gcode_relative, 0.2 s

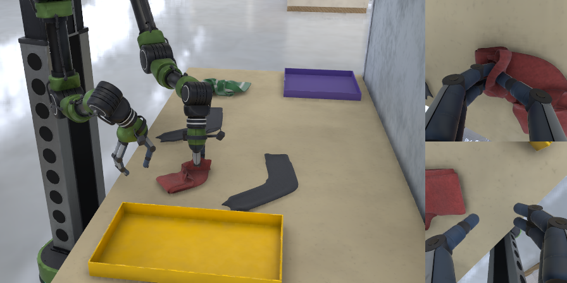R 402 -344 889, 0 1 -100, -56 -83 -1, 50, tips 0 -34 146, 12 33 146, -12 33 147. L 521 -160 838, -11 32 -94, 32 -88 -34, 0, tips 0 7 143, 12 -8 147, -12 -9 147. Base. Camera 1097 -1425 1571, -35 83 -43, 92 38 0

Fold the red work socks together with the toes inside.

T1 G91 G1 X0.0 Y0.0 Z0.0 A0.0 B0.0 C0.0 S49.7
T2 G91 G1 X0.4 Y0.1 Z-0.4 A0.0 B0.0 C0.0 S33.0
T2 M100 (thumb) 0.0 20.3 3.7
T2 M100 (index) 0.0 -18.8 2.8
T2 M100 (middle) 0.0 -18.8 1.8
